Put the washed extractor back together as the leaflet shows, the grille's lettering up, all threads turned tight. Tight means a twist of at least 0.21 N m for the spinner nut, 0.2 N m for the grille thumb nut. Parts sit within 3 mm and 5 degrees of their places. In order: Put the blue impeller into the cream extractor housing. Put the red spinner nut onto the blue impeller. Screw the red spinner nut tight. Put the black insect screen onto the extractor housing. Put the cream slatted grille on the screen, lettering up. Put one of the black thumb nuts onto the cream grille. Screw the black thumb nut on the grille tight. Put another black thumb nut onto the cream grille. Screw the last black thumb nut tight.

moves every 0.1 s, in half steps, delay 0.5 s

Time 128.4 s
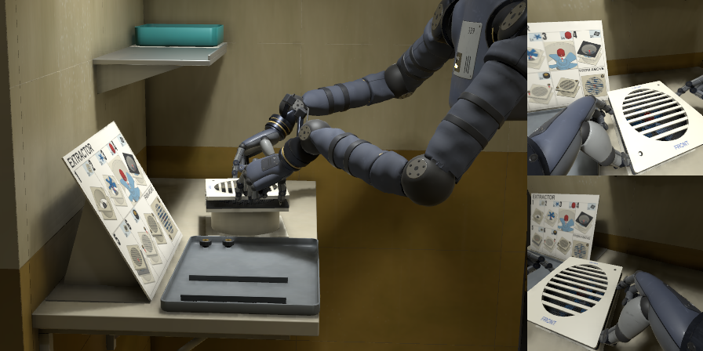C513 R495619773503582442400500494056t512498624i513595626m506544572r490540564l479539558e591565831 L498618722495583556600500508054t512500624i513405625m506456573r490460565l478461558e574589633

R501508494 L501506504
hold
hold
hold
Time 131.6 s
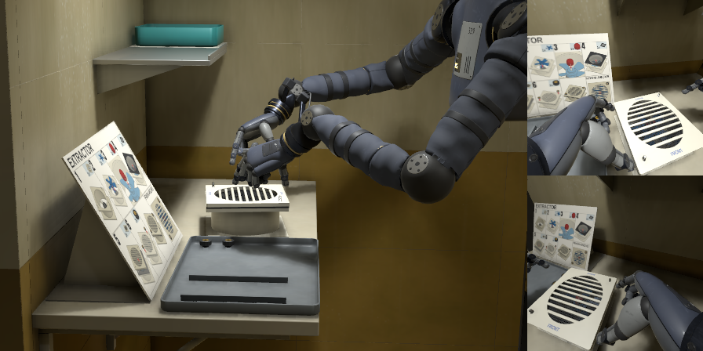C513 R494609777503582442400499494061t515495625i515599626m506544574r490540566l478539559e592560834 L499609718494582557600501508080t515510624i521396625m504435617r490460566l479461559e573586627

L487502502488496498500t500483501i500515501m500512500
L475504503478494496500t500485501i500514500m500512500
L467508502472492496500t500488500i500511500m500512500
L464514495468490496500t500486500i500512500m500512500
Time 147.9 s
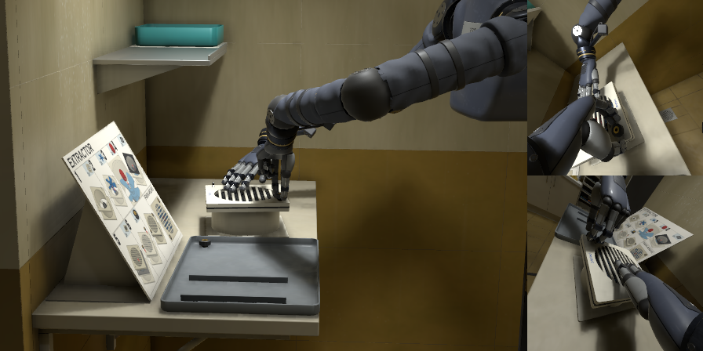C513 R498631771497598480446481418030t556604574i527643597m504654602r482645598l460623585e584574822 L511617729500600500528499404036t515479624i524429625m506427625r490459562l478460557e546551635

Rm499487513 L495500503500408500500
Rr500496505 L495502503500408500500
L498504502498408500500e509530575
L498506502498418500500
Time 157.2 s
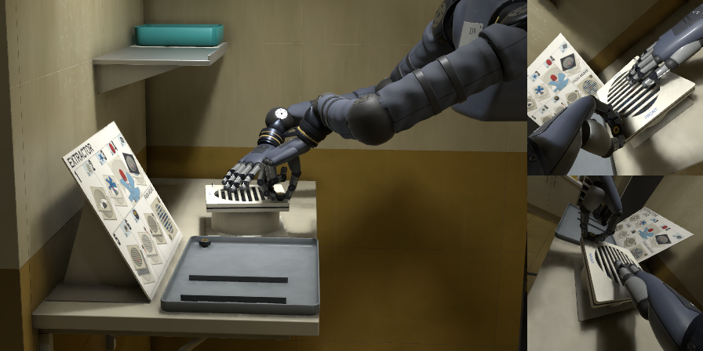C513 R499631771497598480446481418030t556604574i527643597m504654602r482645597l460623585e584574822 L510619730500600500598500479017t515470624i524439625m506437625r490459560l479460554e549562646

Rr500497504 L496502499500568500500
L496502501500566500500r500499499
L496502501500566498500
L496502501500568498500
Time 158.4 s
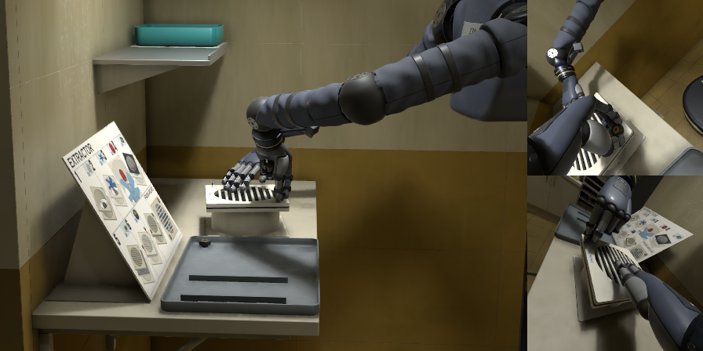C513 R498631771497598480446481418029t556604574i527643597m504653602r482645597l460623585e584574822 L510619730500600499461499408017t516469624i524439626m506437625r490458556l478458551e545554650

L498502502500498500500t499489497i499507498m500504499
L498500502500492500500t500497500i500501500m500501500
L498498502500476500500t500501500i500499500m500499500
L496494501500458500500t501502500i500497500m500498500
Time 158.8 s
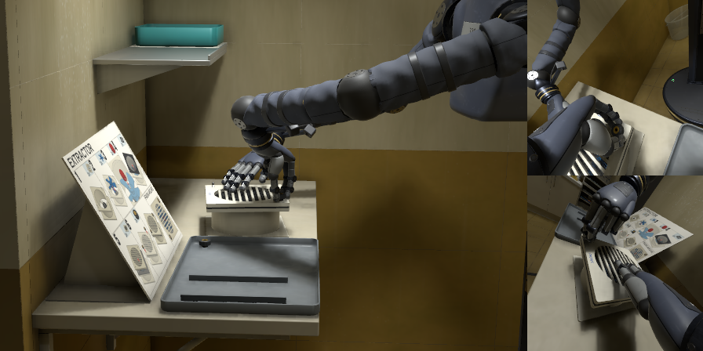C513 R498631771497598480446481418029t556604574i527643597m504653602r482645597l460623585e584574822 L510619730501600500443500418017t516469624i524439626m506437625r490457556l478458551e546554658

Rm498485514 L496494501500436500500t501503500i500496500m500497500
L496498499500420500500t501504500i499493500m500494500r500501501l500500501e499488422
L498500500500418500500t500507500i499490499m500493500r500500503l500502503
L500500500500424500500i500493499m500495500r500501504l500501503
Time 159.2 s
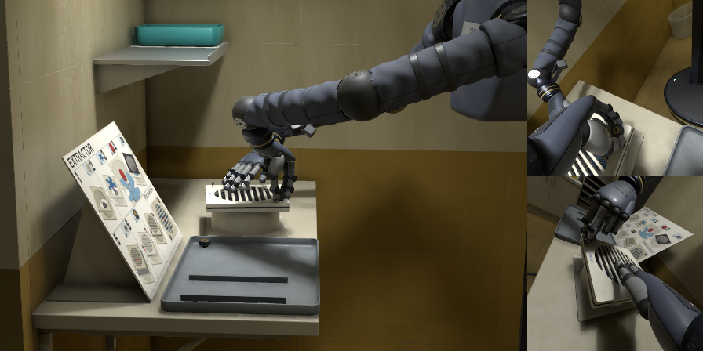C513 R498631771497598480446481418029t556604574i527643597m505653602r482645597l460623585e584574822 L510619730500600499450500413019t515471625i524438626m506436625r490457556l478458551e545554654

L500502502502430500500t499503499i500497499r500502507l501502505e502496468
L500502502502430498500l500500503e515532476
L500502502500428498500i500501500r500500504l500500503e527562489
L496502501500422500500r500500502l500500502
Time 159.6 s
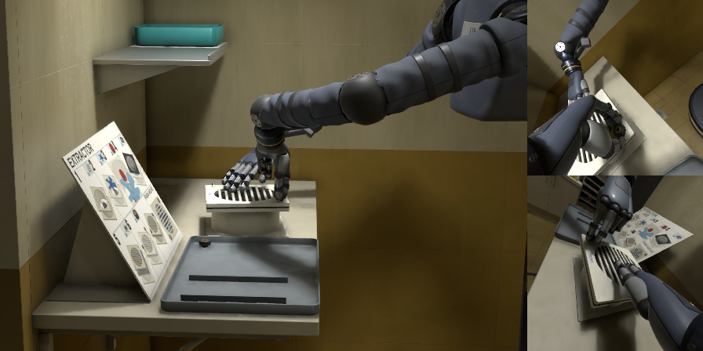C513 R498631771497598480446481418029t556604574i527643597m504653602r482645597l460623585e584574822 L510618730500600499501499400031t516476625i523430626m506430625r490458557l478459552e545552640

L494502501500414500500r500500502
L495502503500408500500
L495502503498406500500l500500501
L498504502498406500500e511530567
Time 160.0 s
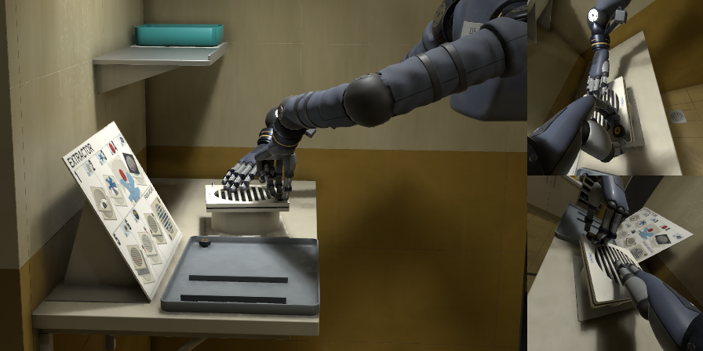C513 R498631771497598480446481418029t556604574i527643597m504653602r482645597l460623585e584574822 L510617730501600500550500413036t515479624i523427625m506428625r490460564l478460557e548557635

L498504500498408500500
L498508500496420499500l501501501e506510573
L498510500496436499500e498492563
L498508500496460499500e494486540
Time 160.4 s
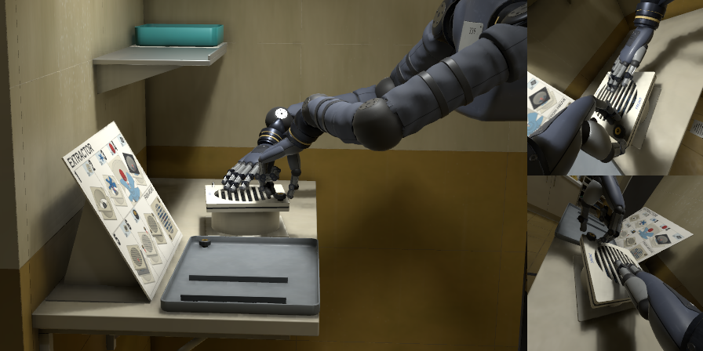C513 R498631771497598480446481418029t556604574i527643597m504653602r482645597l460623585e584574822 L510617730501600502592500462036t515479624i523428625m506428625r490460566l478460558e552567642

L498504500498484500500
Rm498485515
hold
L498502502t500499500i500502500m500502500
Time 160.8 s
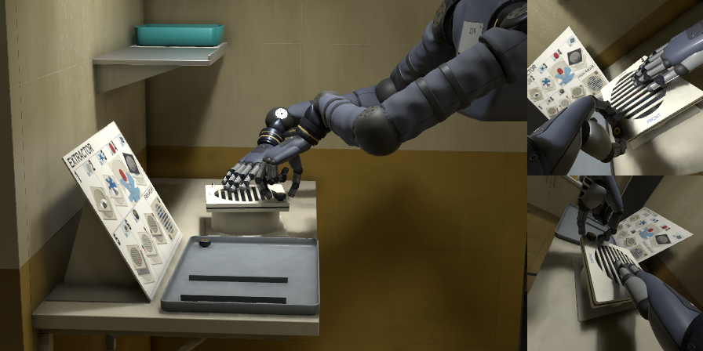C513 R498631771497598480446481418029t556604574i527643597m504653602r482645597l460623585e584574822 L510618730500600501598500519036t515479624i523428625m506428625r490460566l479461560e553569655

Rm498486513 Lt500496500i500504500m500505500
Rm498486514
Li500504500m500505500
Rm498486513 Lt500497500i500504500m500505500
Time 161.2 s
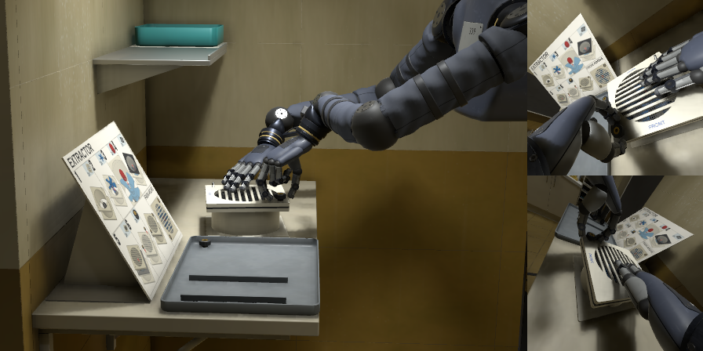C513 R498631771497598480446481418030t556604574i527643597m504654602r482645597l460623585e584574822 L510619730500600501597500526036t515479624i523428625m506428625r490460566l479461560e553568657

Rm498485514 Li500504500m500505500
Lt500497500i500504500m500505500
Rm498486513 Lt500497500i500504500m501500500
Rm498486512 Lt500497500i500504500
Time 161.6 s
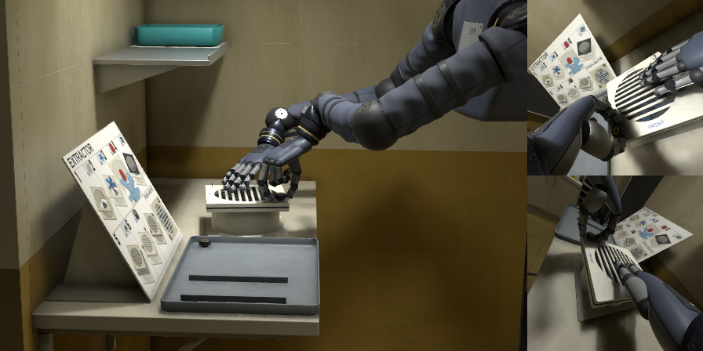C513 R499631771497598479446481418030t556604574i527643597m504654602r482645597l460623585e584574822 L510619730500600501597500526028t515475624i523432625m506433625r490460566l479461560e553568658

Lt500502500i500504500
Rm498485513 Lt500499500i500501500m500501500
Lt500493499i500503499m499505499r500500499l500500499
Rm499484514 Lt501487497i499505498m499507498r500500497l500500497
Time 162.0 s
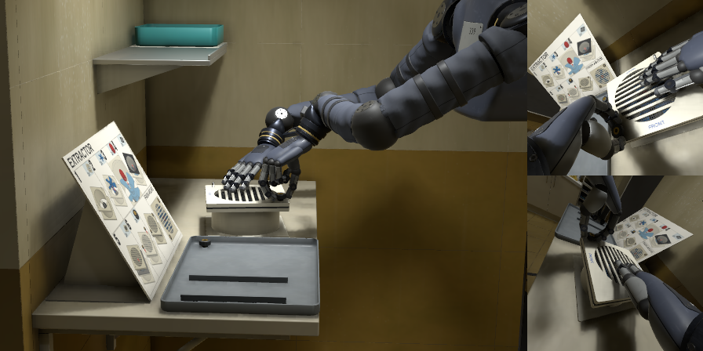C513 R498631771497598479446481418030t556604574i527643597m504654602r482645597l460623585e584574822 L510619730500600501597500526021t515473624i523437625m506437626r490460566l479461560e553568658

Lt501490498i499504499m499505498l501500497
Rm499485514 Lt501489497i499505498m500506497r500500497
L498502500500520500500r500500497l501499497
Rm498485514 L498502500500548500500t501488497i499506498m500507498
Rm498484515 L498500500500576500500t500488497r500500497e485480432
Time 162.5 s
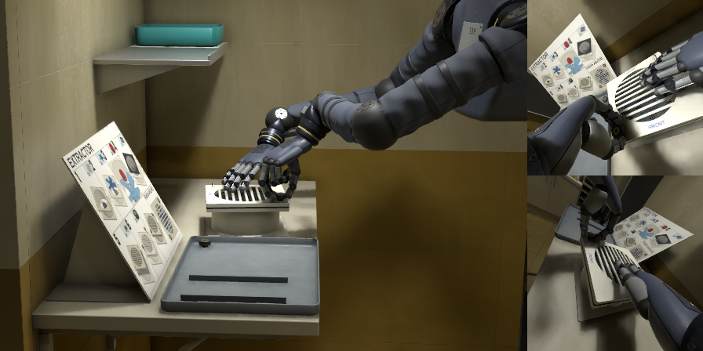C513 R498631771497598480446481418029t556604574i527643597m504653602r482645597l460623585e584574822 L510619730500600501597500526019t515472624i524439625m506437625r490460565l479461559e553568658

L498502500500594500500t499487497r500500497l500500498
L498502500500604498500t499485496i499507498m500507497l500500498e485460424
L498502500500606498500t499484495i499508498m500508497r500499497l500500498
L498502500500596498500l500499498
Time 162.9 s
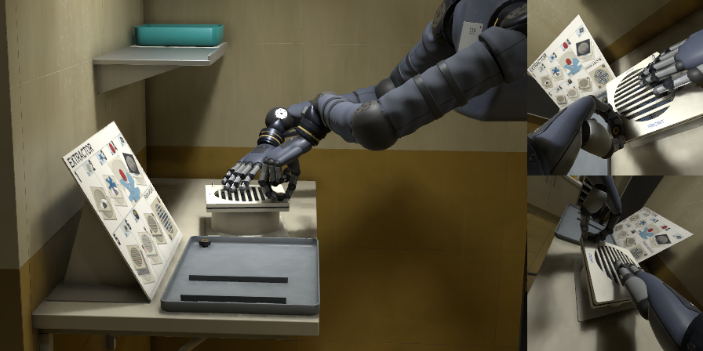C513 R498631771497598480446481418029t556604574i527643597m505653602r483645597l460623585e584574822 L510619730500600500599500515018t516471624i524439625m506437625r490460561l479460555e552567653

Rr499497503 L496502499502584498500
Rm498485514 L496502499502576498500m499509496r499499499
L496502499502570500500
L496502499500568500500
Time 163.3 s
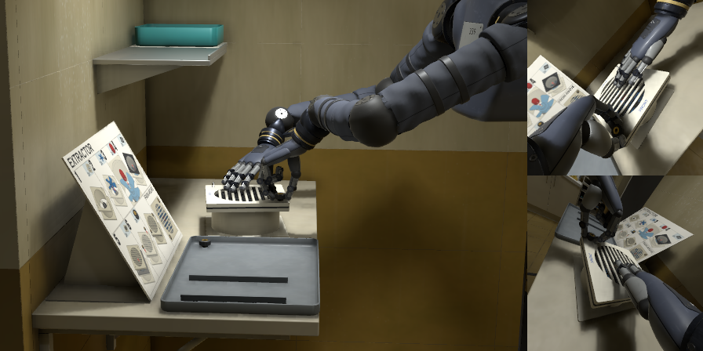C513 R498631771497598480446481418029t556604574i527643597m504653602r482645598l460623585e584574822 L510619730501600500586499449017t517470624i524439625m506438625r491460558l479460553e549560638

L494502501500570500500t498484495r500498499l500499500
L494502501500576498500
L496502501500582498500
Rm499485515r500498503 L496502501500582498500
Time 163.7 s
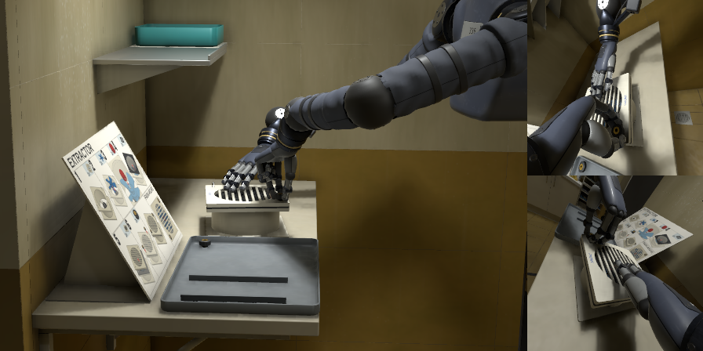C513 R499631771497598480446481418029t556604574i527643597m504653602r482645597l460623585e584574822 L510619730501600500541499409017t516470624i524439625m506438625r490459556l479459551e546553636

Rr501498503 L496502501500574500500
L496502501500558500500
Rm499483515 L496500501500530498500
L495500503500510498500t497484495m500508497
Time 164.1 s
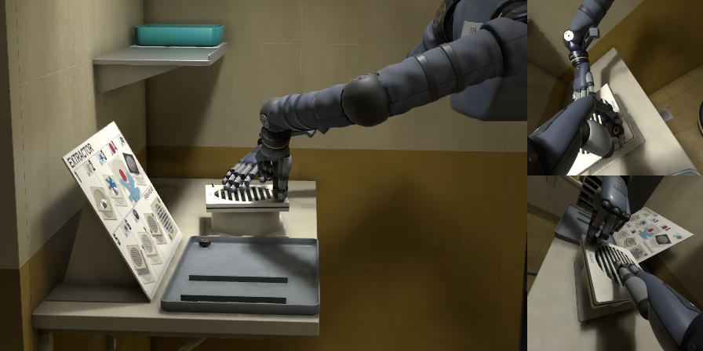C513 R499631770497598480446481418029t556604574i527643597m504653602r482645597l460623585e584574822 L510619730500600499488499401017t517470624i524439625m506438625r490457556l478458551e546555645

Rm499483515
Rm499485513
Rm499485513 L498502502
hold
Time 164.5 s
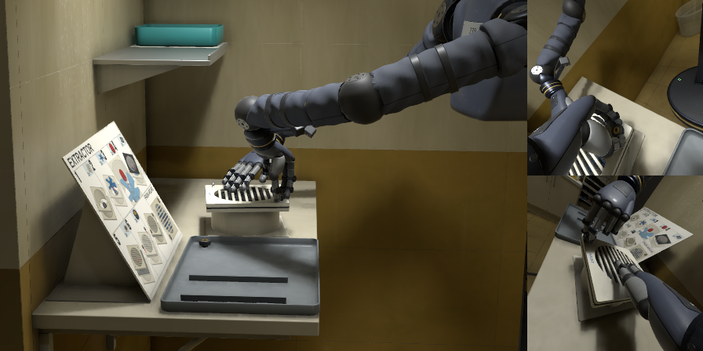C513 R499631771497598480446481418030t556604574i527643597m504654602r482645598l460623585e584574822 L510619730500600500444500417017t517470624i524439625m506438625r490457556l478458551e546555658

Lt496485495
Rr500498502
L498502502
Rr500498501
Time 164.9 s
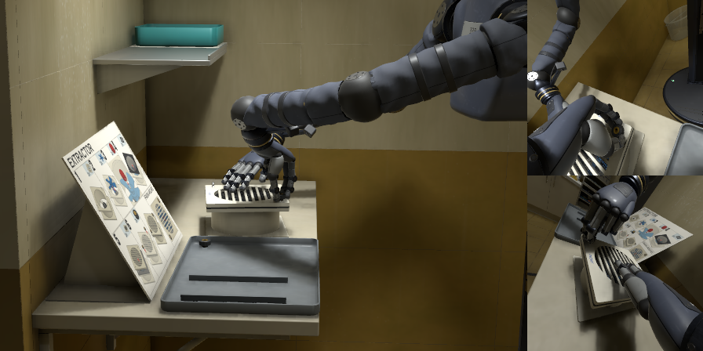C513 R498631771497598480446481418029t556604574i527643597m504653602r482645598l460623585e584574822 L510619730501600500442501418017t516470624i524439625m506438625r490457556l478458551e546555658

Rm499486514
hold
Lt499487496i499506498m500507497
Rm499485514r500499502 L495502503500496500500t499495499i500502499m500503499
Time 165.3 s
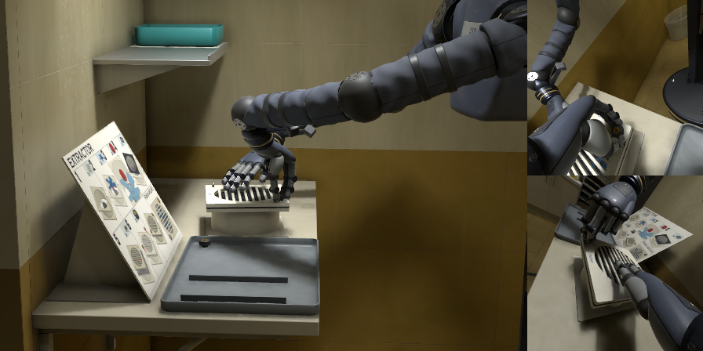C513 R498631771497598480446481418029t556604574i527643597m504653602r483645598l460623585e584574822 L510619730501600500442501418017t515470624i524440625m506438625r490457556l478458551e546555658

L493502503500490500500t500501500i500499500m500499500
Rr500498502 L495498503498478500500t500502500i500498500m500498500
Rr500497503 L495494503498462500500t499503500i500497500m500497500
L496496501500438500500t500504500i499496500m500496500
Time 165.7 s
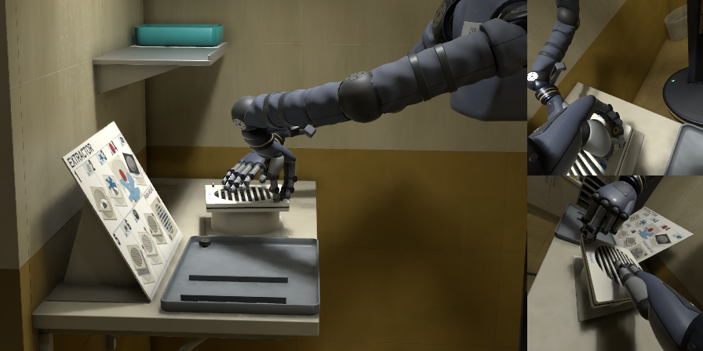C513 R499631771497598480446481418030t556604574i527643597m504654602r483645597l460623585e584574822 L510619730501600500442500418017t514471624i524440625m506438625r490457556l478458551e546555658

Rr499497504 L496498499500420500500t500507500i500490500m500492500r500501502l500500502e503496415
Rm498485514 L498500498500416500500t500505500i499491500r500502506l501502505
L500500500500420500500t500503500i500494500r500502504l500501503e502492447
L502502502502424498500r500502507l501502505e511516464
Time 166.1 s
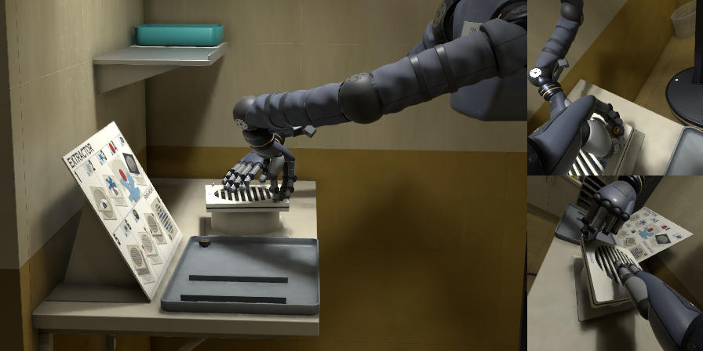C513 R499631771497598480446481418030t556604574i527643597m505654602r483645597l460623585e584574822 L510618730500600500452500412021t515473624i524438625m506436626r490457556l478458551e546555652

Rm499485513 L499502504502426498500l500501504
L498502502500424500500r500501505e512524492
L498502502500418500500
Rr500498503 L498502502500410500500r500500501l500500501
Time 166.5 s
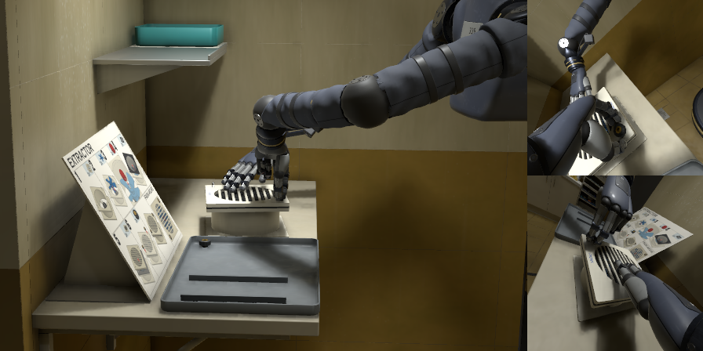C513 R498631771497598480446481418029t556604574i527643597m504653602r482645598l460623585e584574822 L509618730500600499507499400036t514479624i524428625m506428626r490458559l479459554e546554638

Rm499484514 L496500501500408500500
Rr500498502 L496502501500408500500
Rr500494505 L496504501498406500500e513530570
Rm499485514r500497502 L498506502498408500500e505510578
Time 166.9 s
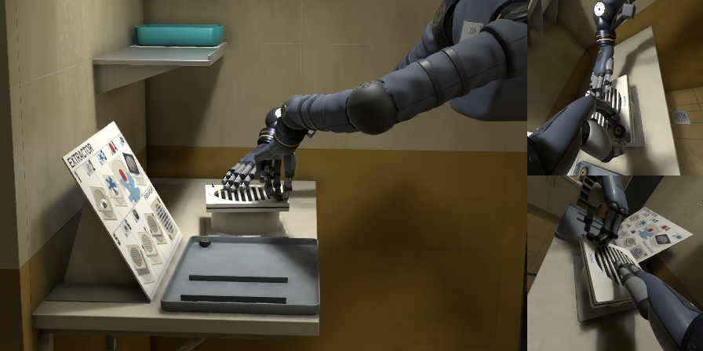C513 R498631771497598479446481418029t556604574i527643597m504653602r482645598l460623585e584574822 L510618730501600500558500419037t514479624i524427625m506427626r490460565l478461559e549560635

Rr499498500 L498506502498422500500e498496571
Rr499499499 L498510500496440499500
L498508500496466499500
Rm498486514
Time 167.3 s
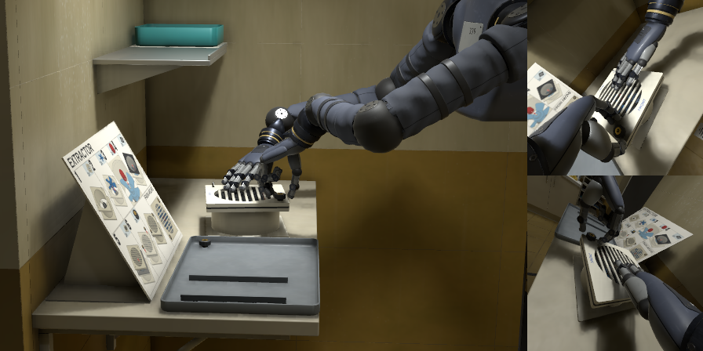C513 R498631771497598479446481418029t556604574i527643597m504653602r482644598l460623585e584574822 L510618730500600502596500473037t514479624i524427625m506427626r490460566l478461559e553568646

Rr500500499
Rr500501499
Rm498486514 Lt501496500i500505500m500505500
Rm498486513r500498504 Lt501495500m500506500
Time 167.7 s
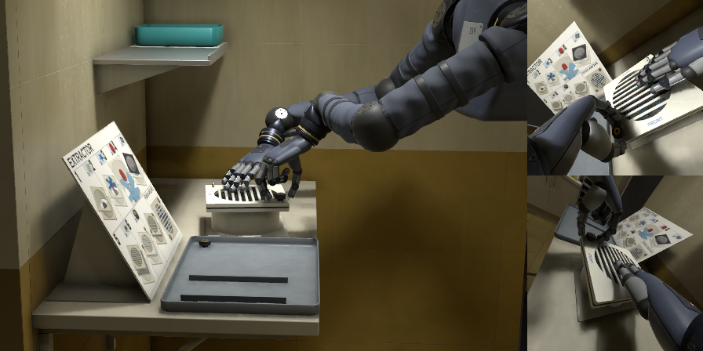C513 R498631771497598479446481418029t556604574i527643597m505653602r482644597l460623585e584574822 L510619730500600501597500524037t514479624i524427625m506427626r490460566l478461559e553569657

Rm498486513r500501500 Li500505500
Rr500499501 Lt500496500i500506500m500506500
Rm498484515r500498503 Lt500497500i500505500m500506500
Lt500497500i500506500m500506500
